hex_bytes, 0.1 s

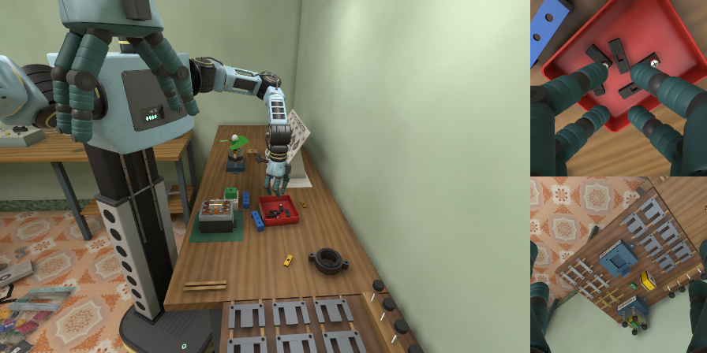R -150 75 289, 0 100 0, 58 0 81, 112, tips 19 -66 131, 19 66 131, -19 66 132, -19 -66 131. L 54 480 765, 0 100 0, 51 0 86, 15, tips 19 16 131, 19 -15 131, -19 -15 131, -19 15 130. Base. Camera 582, 1 48 88, 100 -3 0

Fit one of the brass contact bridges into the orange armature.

8008008008008008000008008008008008008008008008008008008006E98E983E7F8805623DDE800800800800800800800800800800800800800800800
